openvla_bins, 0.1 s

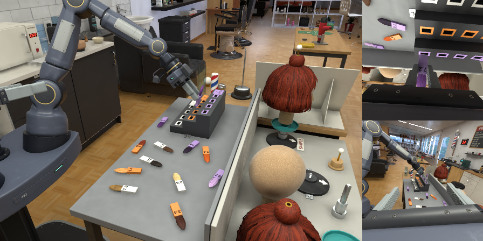R -323 -67 560, 62 -32 72, 77 5 -64, 110. L 58 -94 1001, 64 76 12, 37 -45 81, 21. Base. Camera 559, -2 -88 -48

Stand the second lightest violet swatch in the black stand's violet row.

128 128 128 128 128 128 255 136 124 137 124 132 119 0 128 128 128
